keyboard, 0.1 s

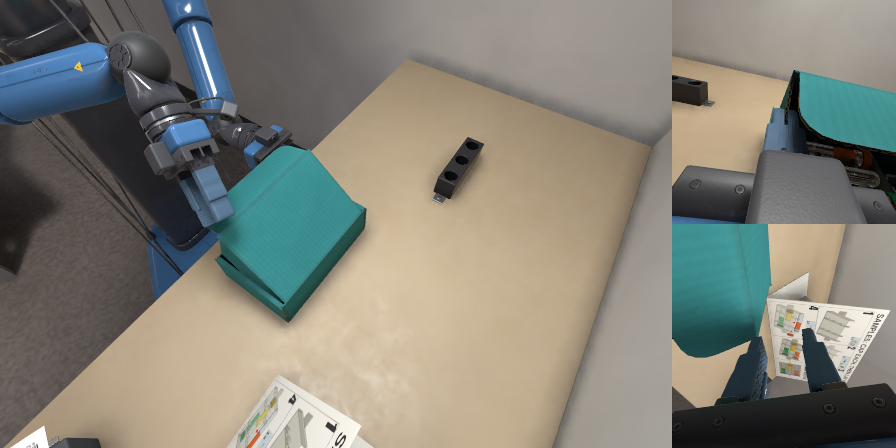R -186 401 281, 38 64 -67, 67 -69 -27, 38. L -70 497 451, 82 -3 -57, -57 -3 -82, 2. Base. Camera 617, -2 84 54, 100 3 0

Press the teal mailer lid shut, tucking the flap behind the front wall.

R> d11 f3 w17 i10 j5 z6 L> x2
